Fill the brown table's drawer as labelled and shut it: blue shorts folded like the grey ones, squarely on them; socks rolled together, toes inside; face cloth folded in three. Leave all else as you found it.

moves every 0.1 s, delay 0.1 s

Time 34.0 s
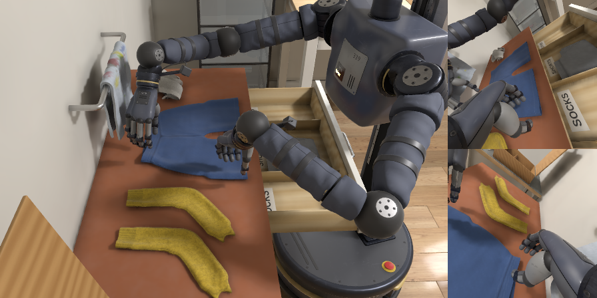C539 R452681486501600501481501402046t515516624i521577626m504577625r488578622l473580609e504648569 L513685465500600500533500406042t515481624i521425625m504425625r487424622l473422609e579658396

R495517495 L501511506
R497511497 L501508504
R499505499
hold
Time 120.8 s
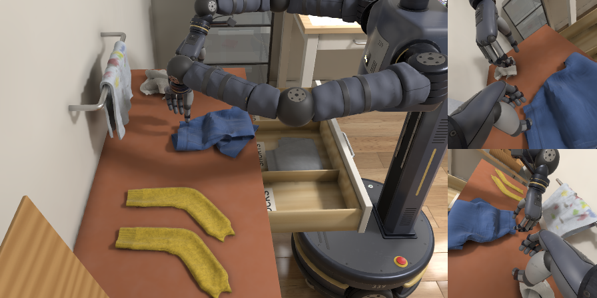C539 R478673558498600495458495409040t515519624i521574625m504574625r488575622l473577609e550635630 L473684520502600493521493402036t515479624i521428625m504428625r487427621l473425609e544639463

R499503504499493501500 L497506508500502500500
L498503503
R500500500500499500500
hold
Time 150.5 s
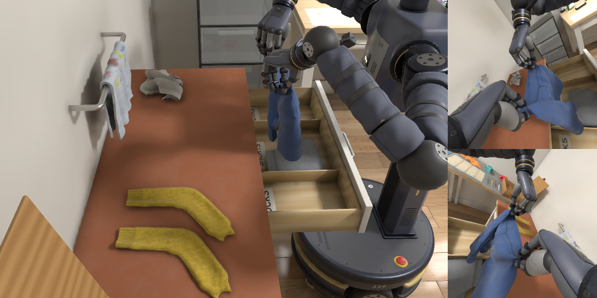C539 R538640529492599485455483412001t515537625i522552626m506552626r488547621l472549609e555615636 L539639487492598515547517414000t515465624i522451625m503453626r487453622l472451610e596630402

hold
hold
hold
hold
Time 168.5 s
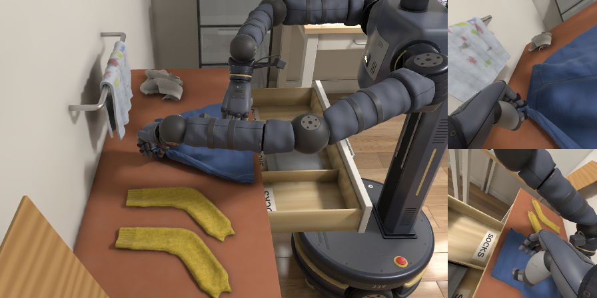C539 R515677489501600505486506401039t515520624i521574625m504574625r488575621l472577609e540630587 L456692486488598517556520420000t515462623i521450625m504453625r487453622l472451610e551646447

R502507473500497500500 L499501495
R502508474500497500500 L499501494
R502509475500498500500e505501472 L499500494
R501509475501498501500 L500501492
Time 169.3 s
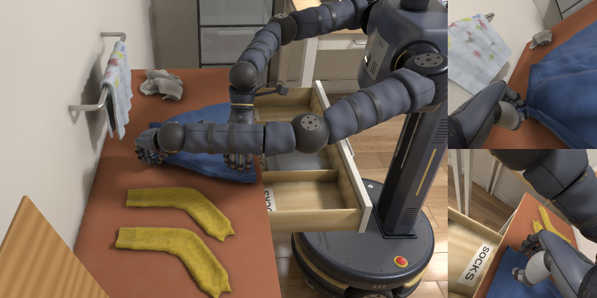C539 R517686466501600508494508401039t515520624i521574625m504574625r488575621l472577609e547635559 L456693479488598517556521420000t515462623i521450625m504453625r487453622l472451610e550646447

R501506490500499500500 L500501493
L500500497
hold
hold
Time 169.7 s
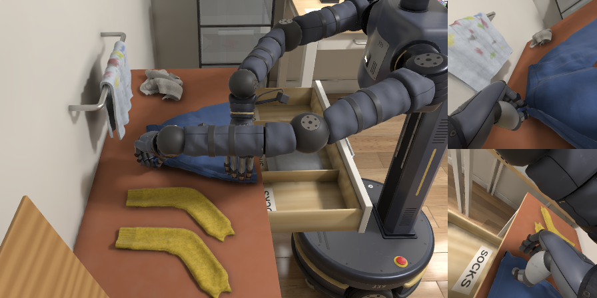C539 R517687463501600508495508400039t515520624i521574625m504575625r488575621l472577609e549636555 L456693477488598517556521419000t515462623i521450625m504453625r487453622l472451610e550646447

R500500500
hold
R500502500
R500503500
hold
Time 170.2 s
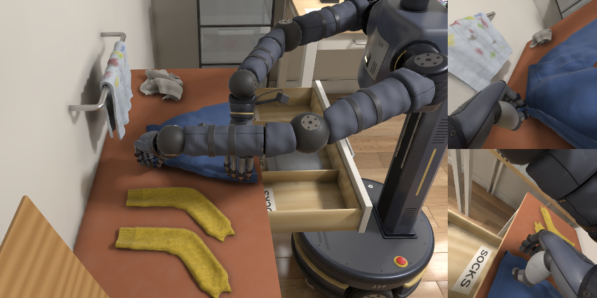C539 R517688464501600508494508400039t515520624i521574625m504574625r488575621l472577609e549637555 L456693477488598517556520420000t515462623i521450625m504453625r487453622l472451610e550646447

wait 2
R500501500
R500502500
R500503501
R500503501
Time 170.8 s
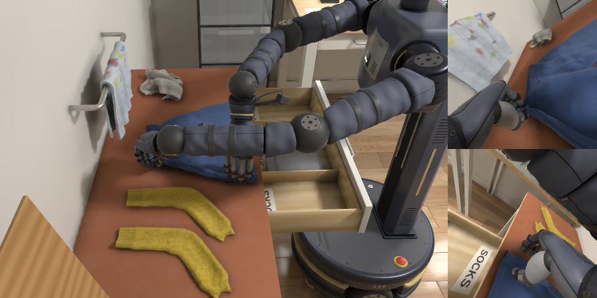C539 R517689463501600508494508400039t515520624i521574625m504574625r488575621l472577609e549637555 L456693477488598517556520420000t515462623i521450625m504453625r487453622l472451610e550646447

R500503501
R501503500
R501504500
R500504500
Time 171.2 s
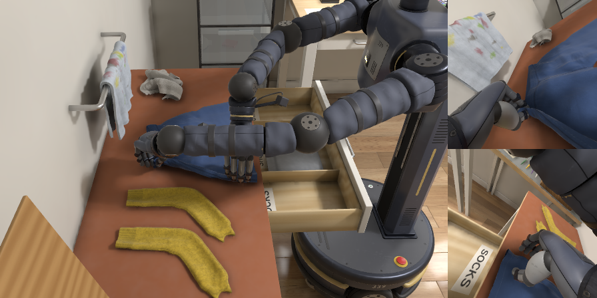C539 R517690464501600508494508400039t515520624i521574625m504575625r488575621l472577609e549638555 L456693477488598517556520420000t515462623i521450625m504453625r487453622l472451610e550646447

hold
hold
hold
R500500501t500504500i500495500m500495500r500496500l500496500
R500500502
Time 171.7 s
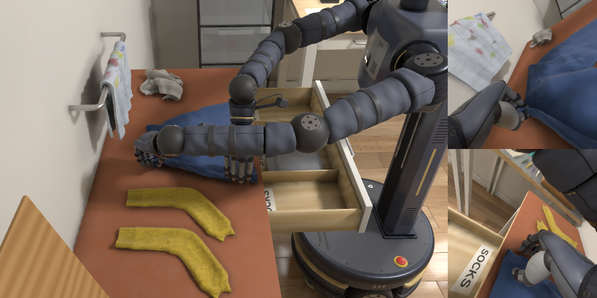C539 R517691464501600508494508400039t515520624i521574625m504574625r488575621l472577609e549638555 L456693477488598517556520420000t515462623i521450625m504453625r487453622l472451610e550646447

R500500502t500504500m500495500r500496500l500496500
R500500502t500504500i500495500m500495500r500496500l500495500
R500500502m500495500r500496500l500495500
R500500502t500503500i500495500m500495500r500496500l500495500
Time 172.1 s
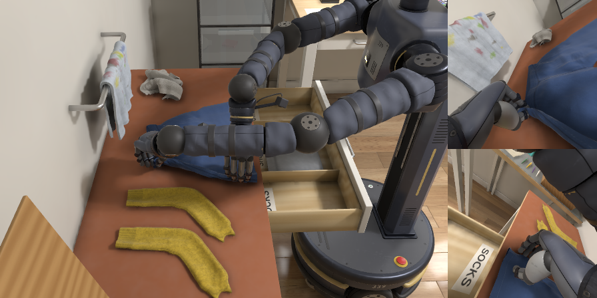C539 R517691465501600508495508400026t515525624i521567625m504567625r488568621l472570609e548638557 L456693477488598517556520420000t515462623i521450625m504453625r487453622l472451610e550646447

R500500502t500504500i500495500m500495500r500496500l500495500
R500500503i500495500m500495500r500496500l500495500
Rt500504500i500495500m500495500r500496500l500495500
R501499502t500504500i500495500m500495500r500496500l500494500
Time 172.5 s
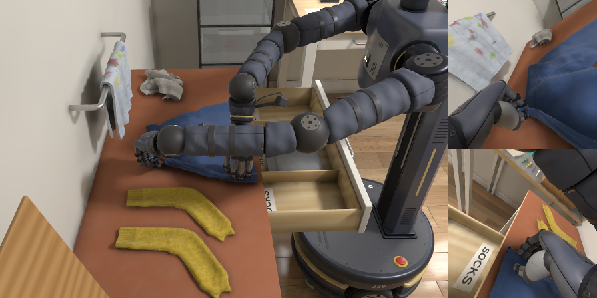C539 R517691466501600508494508400018t515529624i521562625m504561625r488564621l472565609e548639557 L456693477488598517556520420000t515462623i521450625m504453625r487453622l472451610e550646447

R501499502t500504500i500495500m500495500r500496500l500494500
R500500502t500504500i500495500m500495500r500496500l500494500
R500500502t500504500i500495500m500495500r500496500l500494500
R500500502t500504500i500495500m500495500r500496500l500494500
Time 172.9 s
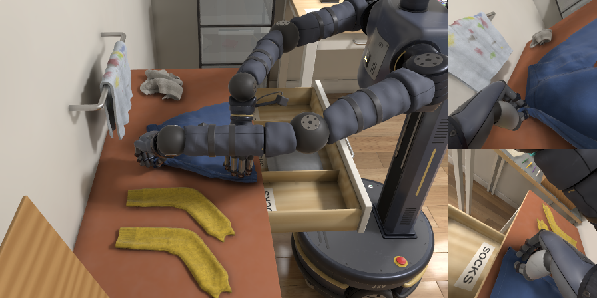C539 R517691466501600508494508400008t515533624i521556626m504556626r488559621l472558609e547639559 L456693477488598517556520420000t515462623i521450625m504453625r487453622l472451610e550646447

R500500502t499504500i500494500m500495500r500496500l501494500
Rt499504500i500494499m500494500r500496500l501494500
R500502500t500505500i500494499m500495500r500496500
R500503500t500505500r500496500
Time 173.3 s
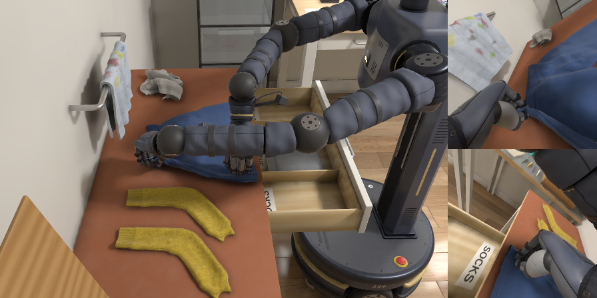C539 R517691467501600508494508400000t515538624i521550625m504549626r488555621l472551610e547639559 L456693477488598517556520420000t515462623i521450625m504453625r487453622l472451610e550646447

R500503500t500505500r500496500
Rt500507499r500496500
Rt501503499i500502500m500503499r500499500l500504500
hold
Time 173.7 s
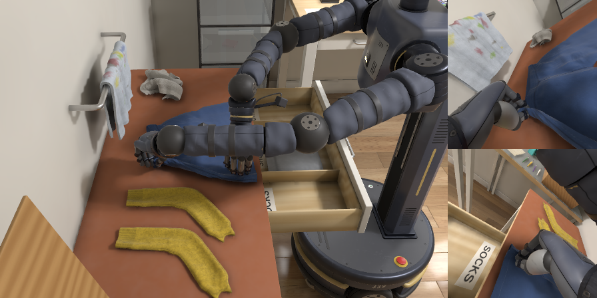C539 R517692467501600508494508400000t514539625i521549625m504548626r488550621l473550609e547639559 L456693477488598517556520420000t515462623i521450625m504453625r487453622l472451610e550646447

Rt501503499
Rt501506499i500500499m500501500
Rt501507498m500499500
Rt501506498m500499500
Rt501505498
hold
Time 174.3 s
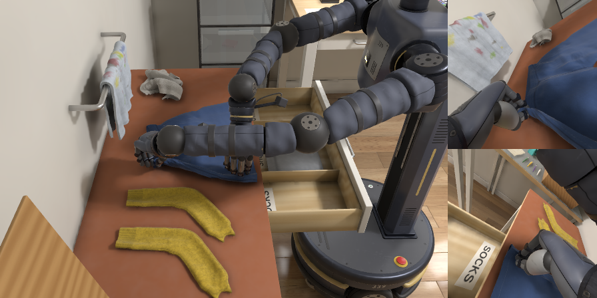C539 R517692467501600508494508400000t514539625i521549625m504550625r488551621l473553610e547639559 L456693477488598517556520420000t515462623i521450625m504453625r487453622l472451610e550646447

Ri500501500
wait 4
Ri501501500
hold
Rt501504498
Rt500504499i500502500
hold
Rt501505499i500501500
Rt501504499i500502500
hold
hold
hold
R500499501499499501500i501503501
R499498501t500499499i501507501m500504500r500505501l499504500
R499496500498498500500t500489500i501516502m500514501r500512501l497513501
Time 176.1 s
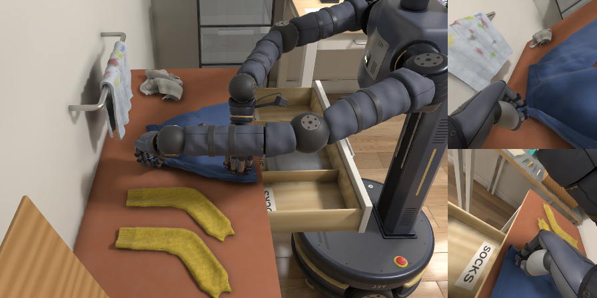C539 R517692467500600508495508400000t514539625i521549625m504550625r488551621l473553610e547639560 L456693477488598517556520420000t515462623i521450625m504453625r487453622l472451610e550646447

R499494500496498500500t500480500i502523501m500517501r500522500l499517500
R499495500495497500500t500481500i500522499m500520500l501515500
R499496499496497500500m500514500l501510499
R499498497496497500500t501495500r500505500l501508499
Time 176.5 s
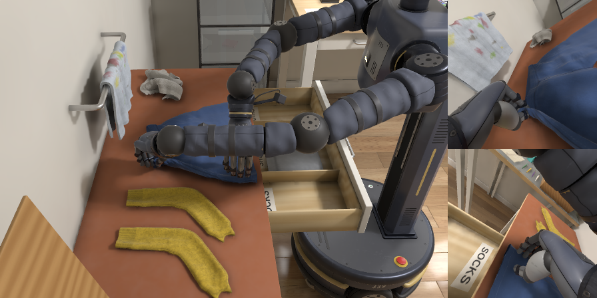C539 R516690467500600503498503400029t514523625i523569627m504566626r487569622l471569610e546640562 L456693477488598517556520420000t515462623i521450625m504453625r487453622l472451610e550646447

R500499496497498500500i499501500m500503500
R500500496r500502500
R500499495t500501500i499499500r500501500
Rt500501500
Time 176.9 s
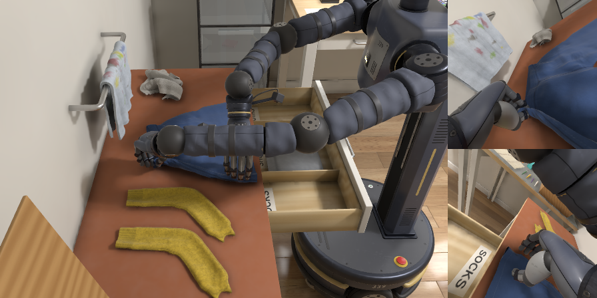C539 R516690465500600499501499400041t515518625i521575626m504574625r487575622l472577609e547641560 L456693477488598517556520420000t515462623i521450625m504453625r487453622l472451610e550646447

hold
hold
hold
hold
R501505500
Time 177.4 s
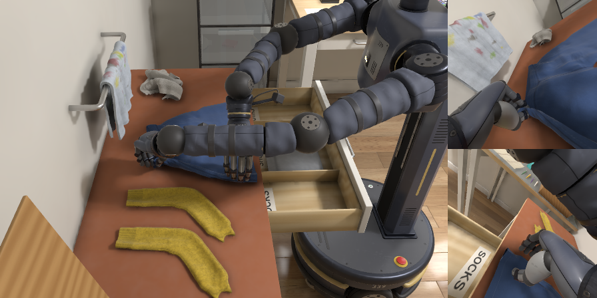C539 R516690464500600499501499400040t515519625i521574626m504574625r487575622l472577609e547641560 L456693477488598517556520420000t515462623i521450625m504453625r487453622l472451610e550646447

R500510500
R500512500
R500511499499500500500
R501507499
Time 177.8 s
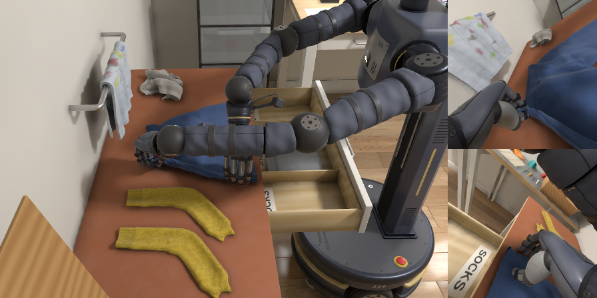C539 R516694464500600498501498400040t515519625i521574626m504574625r487575622l472577609e548643560 L456693477488598517556520420000t515462623i521450625m504453625r487453622l472451610e550646447

hold
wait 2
R500500501
R500501501
R500502500
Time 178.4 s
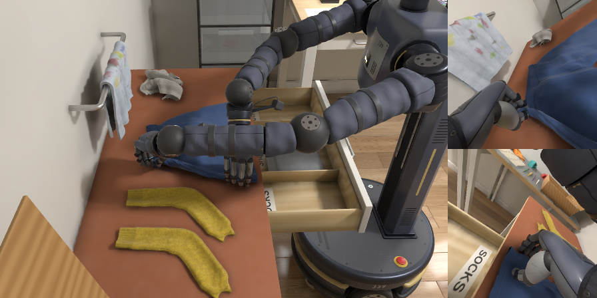C539 R516695464500600498501498400040t515519625i521574626m504574625r487575622l472577609e548644560 L456693477488598517556520420000t515462623i521450625m504453625r487453622l472451610e550646447

hold
R500501500
R500502500
hold
R500502500
hold
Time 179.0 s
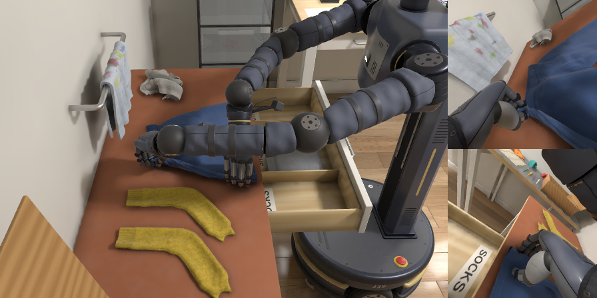C539 R516695464500600498501498400040t515519625i521574626m504574625r487575622l472577609e548645560 L456693477488598517556520420000t515462623i521450625m504453625r487453622l472451610e550646447

hold
Rt500505500i500494500m500495500r500495500l500494500
R500502501
R500502502t500505500i500494500m500495500r500495500l500494500
R500502502t500505500i500494500m500495500r500495500l500495500
R500503502t500505500i500494500m500495500r500495500l500495500
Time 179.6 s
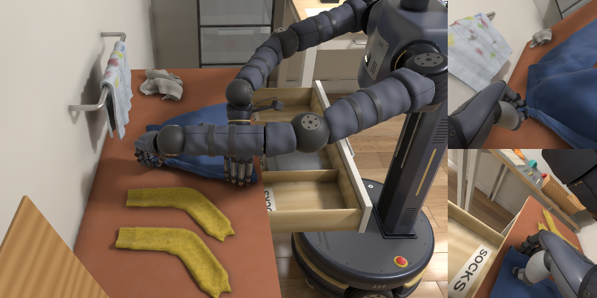C539 R516695465500600498501498400031t515522625i521568626m504569625r487570622l472571609e548645561 L456693477488598517556520420000t515462623i521450625m504453625r487453622l472451610e550646447

R500503502t500505500i500493500m500495500r500495500l500495500
R500503502t500506500i500493500m500494500r500495500l500495500
R500503502t500507500i500493500m500494500r500495500l500495500
R500503502t500507500i500493500m500494500r500495500l500495500
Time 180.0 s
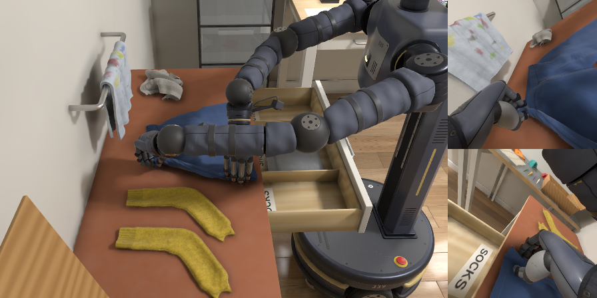C539 R516695465500600498501498400022t515525625i521561626m504564626r487564622l472565609e547645561 L456693477488598517556520420000t515462623i521450625m504453625r487453622l472451610e550646447

R499503502t500507499i500493499m500494499r500495500l500495500
R499504502t500508499i500493499m500494499r500495500l501495500
R500504502t500508499i500493499m500494499r500495500l501495500
R500503502m500495500r500494500l500495500
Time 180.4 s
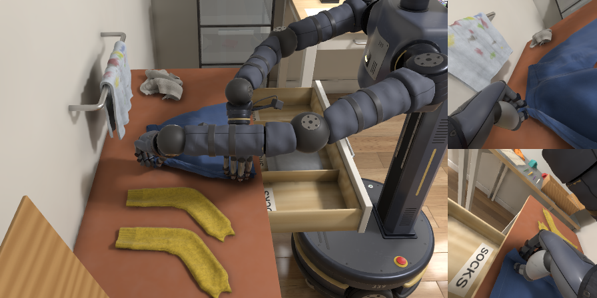C539 R516695466500600498501498400009t515531625i521553625m504557625r487558622l472559609e547645562 L456693477488598517556520420000t515462623i521450625m504453625r487453622l472451610e550646447

R500503502t500502499i500495498m500495500r500494500l500495500
R500503502m500495500r500494500l500495500
Ri500498499m500494499r500494500l500495500
Rt501503500i500499500m500498499
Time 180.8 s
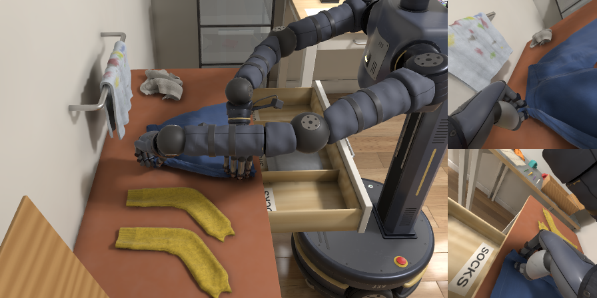C539 R516695467500600498501498400004t514532625i521550625m504552626r487551622l472553609e547645563 L456693477488598517556520420000t515462623i521450625m504453625r487453622l472451610e550646447

R500504501t502518495i499492497m501496497
Rt504533486i498483492m501492495
Rt506542477i497477488m501488493
Rt506540478
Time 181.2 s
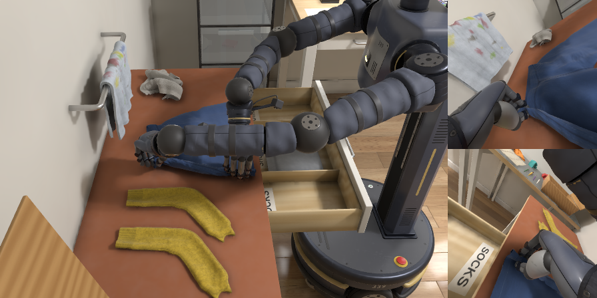C539 R516696467500600498501498400000t514536624i521550625m504551625r487548622l472549609e547645563 L456693477488598517556520420000t515462623i521450625m504453625r487453622l472451610e550646447

hold
Ri497477488m502488494
R499501501i496476488 L499499500
R499496502499500500500m502487494 L499497500
R499488504497499500500t507540478 L500493502500499500500
